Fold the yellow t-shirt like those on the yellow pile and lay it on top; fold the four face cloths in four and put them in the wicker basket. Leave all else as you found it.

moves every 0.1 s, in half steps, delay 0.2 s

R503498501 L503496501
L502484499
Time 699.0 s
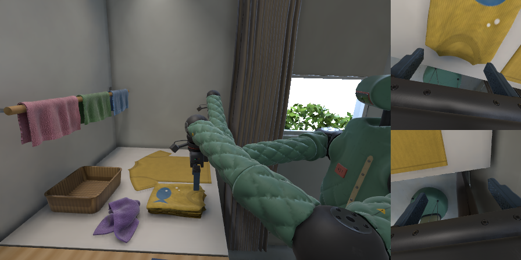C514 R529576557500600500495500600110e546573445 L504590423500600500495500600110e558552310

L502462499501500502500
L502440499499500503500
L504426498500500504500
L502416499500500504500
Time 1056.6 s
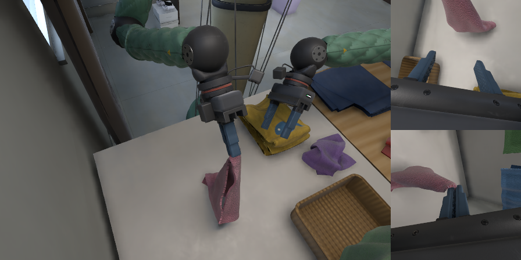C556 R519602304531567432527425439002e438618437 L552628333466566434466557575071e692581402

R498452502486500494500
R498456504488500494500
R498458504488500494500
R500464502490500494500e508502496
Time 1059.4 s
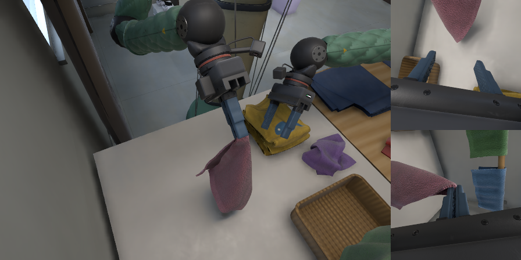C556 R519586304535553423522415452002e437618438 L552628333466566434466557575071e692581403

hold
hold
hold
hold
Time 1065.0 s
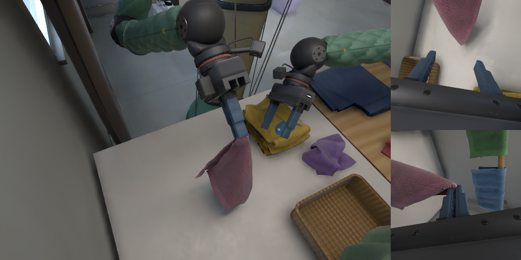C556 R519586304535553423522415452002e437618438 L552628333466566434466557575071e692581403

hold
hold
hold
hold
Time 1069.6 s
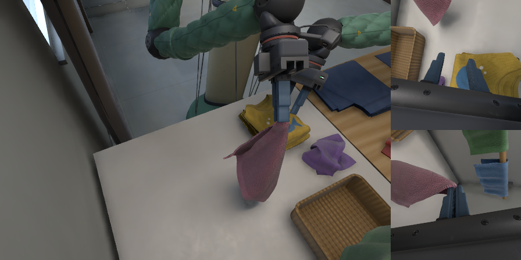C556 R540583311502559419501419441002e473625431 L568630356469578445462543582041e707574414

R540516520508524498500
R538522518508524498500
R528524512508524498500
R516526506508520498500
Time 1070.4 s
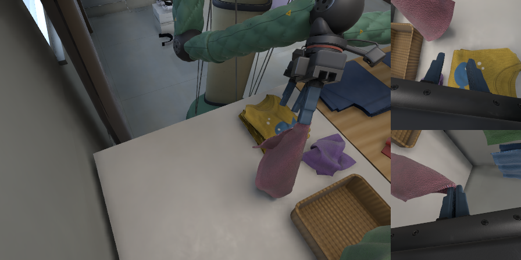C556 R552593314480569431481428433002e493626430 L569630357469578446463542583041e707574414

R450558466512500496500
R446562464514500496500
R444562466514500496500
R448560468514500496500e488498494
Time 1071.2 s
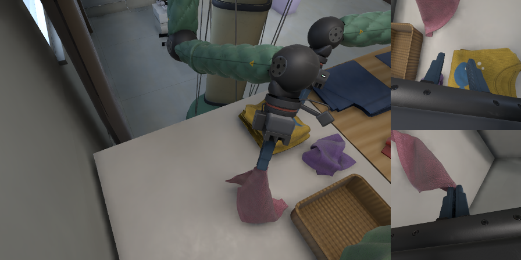C556 R534617301484582445478442421002e486626431 L569630357469578446463542583041e707574414

R452550474514500496500
R454548474512500496500
R454548474512500496500
R454548476512500496500
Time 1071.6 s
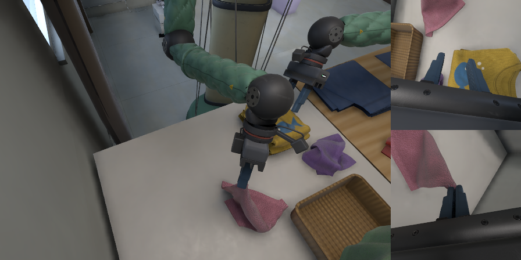C556 R523629294487587453477451416002e482625428 L569630357469578446463542583041e707574414

R454546478512500496500
R454544478512500496500
R456542478510500496500
R458540478510500498500
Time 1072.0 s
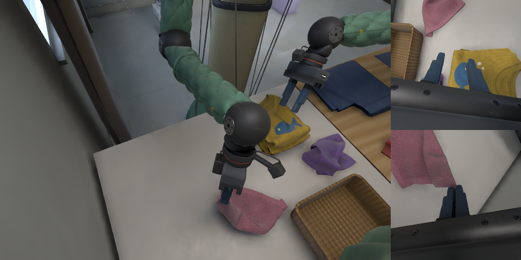C556 R515639289489591460475458412002e480623426 L569630357469578446463542583041e708574414

R456542478512500498500
R458538480510500496500
R460538482510500496500
R462536482510500498500
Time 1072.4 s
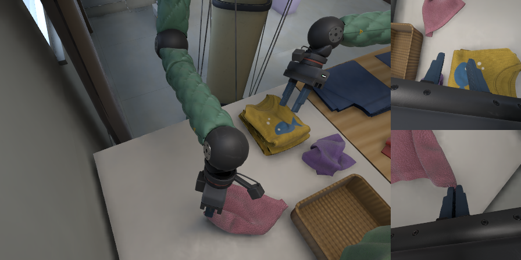C556 R507648284491594467475466409002e477621422 L569630357469578446463542583041e708574414

R462534480510500498500
R462532482508500498500
R464530484508500498500
R468526484508500498500
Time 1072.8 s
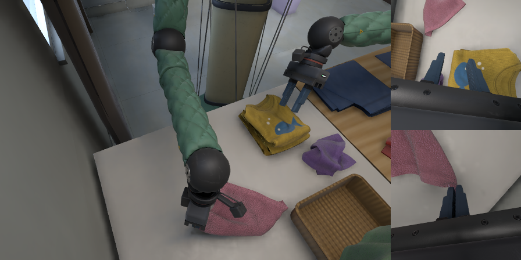C556 R498657279493597475474474407002e475616416 L569630357469578446463542583041e708574414

R470526486508500496500
R472524488506500496500
R472522488506500498500
R476520490
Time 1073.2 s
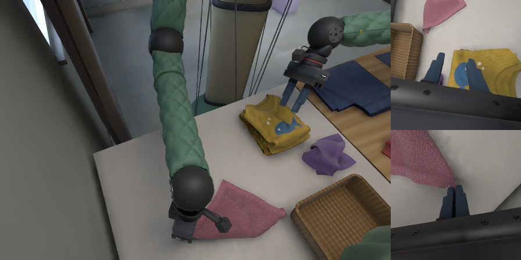C556 R492664275495598480474480406002e473613411 L569630357469578446463542583041e708574414

R484508494502500500500
R494500500
hold
hold
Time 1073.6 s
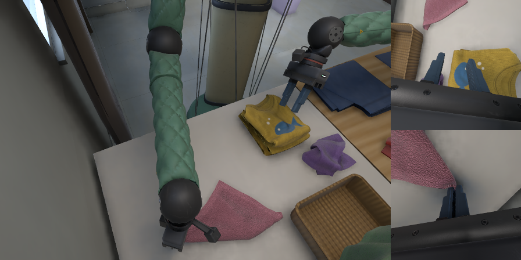C556 R488668273495598483474482405002e473611409 L569630357469578446463542583041e708574414

hold
hold
L490498490504496498500
L480500476506492498500
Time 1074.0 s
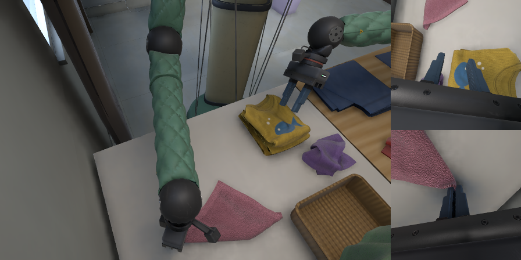C556 R488667273495598483474482405002e473611409 L569630357469578446463542583041e708574414

L474502466508488498500
L472506464508488498500
L472506462510488498500
L470508460510486498500
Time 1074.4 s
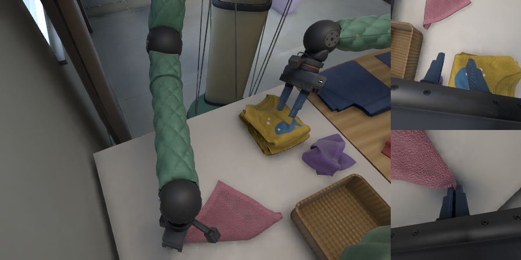C556 R488668273495598483474482405002e473611409 L565631352473581448458539582041e703576410

L466510458512484498500
L466514458512484496500
L464516456512484496500e436516454
L462518458512484496500
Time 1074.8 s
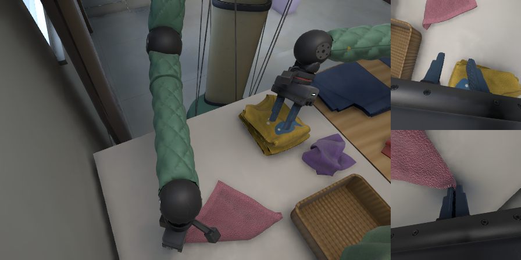C556 R488667273495598483474482405002e473611409 L558634342480586453449532580041e690582401

L460520458514482498500
L458524458514482498500
L458526458514482496500
L458528460514482496500
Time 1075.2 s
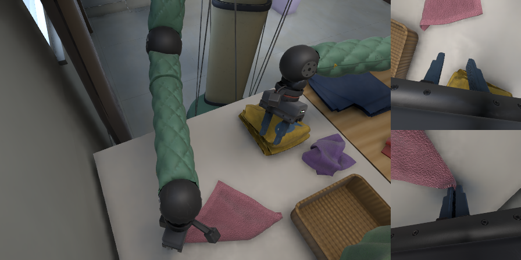C556 R488668273495598483474482405002e473611409 L551639332487591460440525576041e677586393

L458528464514480498500
L456530466514480498497
L456532468516480496500
L456532470516482496500
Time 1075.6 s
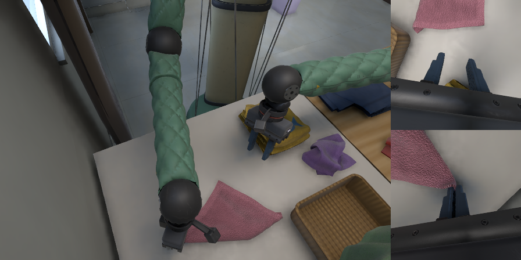C556 R488667273495598483474482405002e473611409 L542646324494595469430519569041e663590388

L456532474514482498500
L456534476512484498500e424512480
L454538478510488498500e422510480
L452538480508490500500
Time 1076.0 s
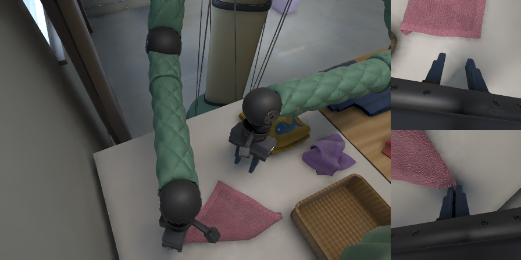C556 R488668273495598483474482405002e473611409 L534652319499597478423513563038e651593385

L452540482508490500500
L458542484508490500500
L466542488506492500500
L476542494506492502500
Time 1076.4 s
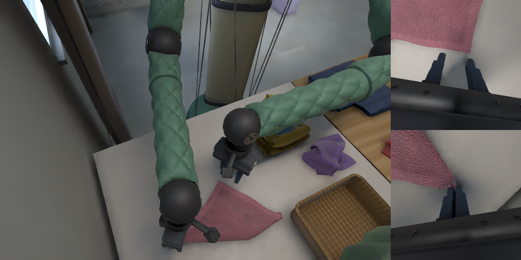C556 R488667273495598483474482405002e473611409 L523662313501599485418509557038e634596382

L488538498504494502500
L496536500502496500500
L500534500500498500500
L500532502
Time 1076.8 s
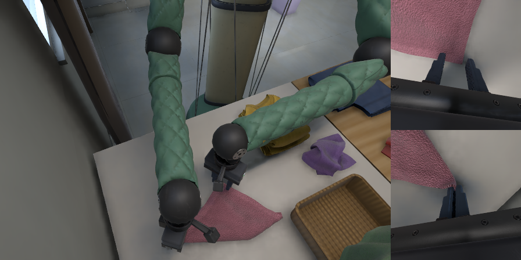C556 R488668273495598483474482405002e473611409 L520670312501599489416507553038e628598383

L500522502
L500510502500500500500
L500504502
L500502502
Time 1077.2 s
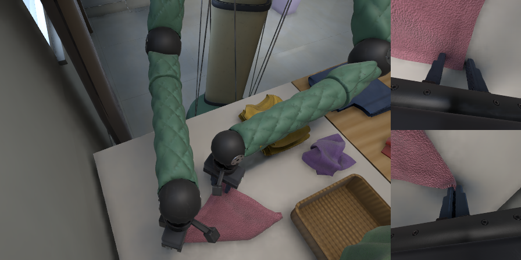C556 R488668273495598483474482405002e473611409 L520677312501599489415507553038e625600384

L502500502
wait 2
L498500504500500500495
L496500504500500500490
L494500506
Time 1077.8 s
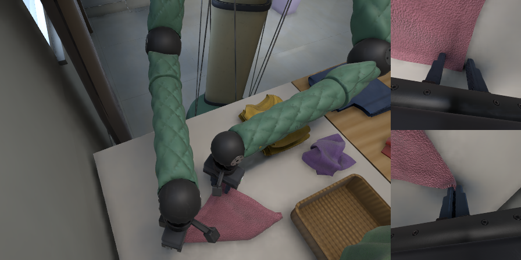C556 R488667273495598483474482405002e473611409 L520677312501599489415507553037e625601385

L496500506500500500495
L496500506
L496500506500500502495
L494500506
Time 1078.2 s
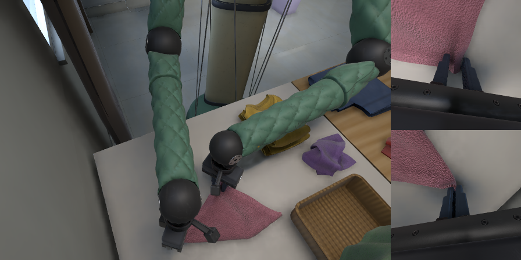C556 R488668273495598483474482405002e473611409 L519677313502599489415507553023e624601385

L496500506500500500495e484496494
L496500508e484494494
L496502506500500500496
L494500506
